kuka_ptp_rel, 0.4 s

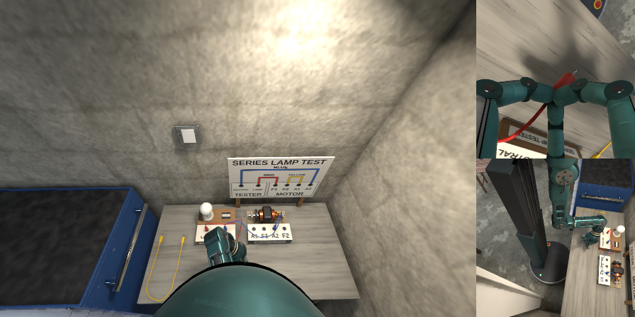R joints -18 -6 93 -32 -100 -88, 288 28 69, -21 8 -97, -16 98 12, 2, tips 0 -10 136, 6 3 134, -10 6 136. Torso joints 841. Base. Camera 109 1 955, 67 1 -74, 1 -100 0

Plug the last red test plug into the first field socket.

PTP_REL {A1 3.03, A2 -6.79, A3 7.80, A4 -14.31, A5 17.04, A6 8.35}
GRIP(0.0)
SET_thumb({thumb_x 0.0, thumb_y 1.1, thumb_z -0.9})
SET_index({index_x -0.9, index_y -0.2, index_z -1.2})
SET_middle({middle_x 1.0, middle_y 0.0, middle_z -1.0})
